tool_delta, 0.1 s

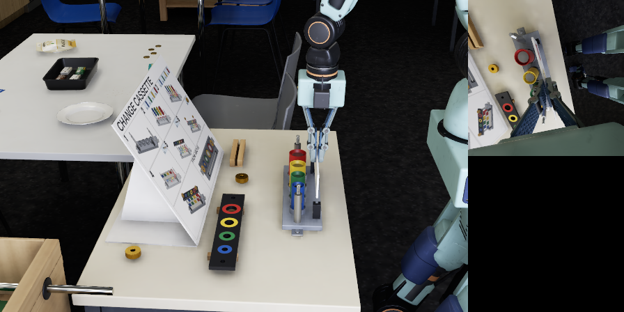R 172 631 1255, -1 100 4, 100 1 -9, 2. Base. Camera 1548, -1 45 89, 100 2 0

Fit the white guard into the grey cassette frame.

R500500501500500499498 B500500500
